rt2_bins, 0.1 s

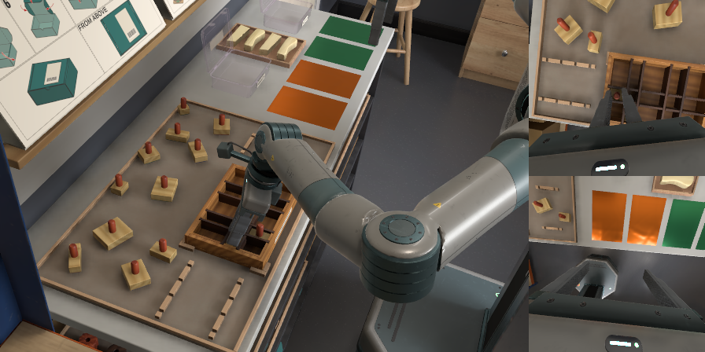R 482 -202 261, 0 0 -100, 0 -100 0, 128. L 574 446 58, 24 9 -97, 34 -94 0, 23. Base. Camera 251 1202 953, 25 -70 -66, -91 -40 8

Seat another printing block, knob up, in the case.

0 128 128 128 128 128 128 0 128 128 130 128 128 128 208 128 128 128
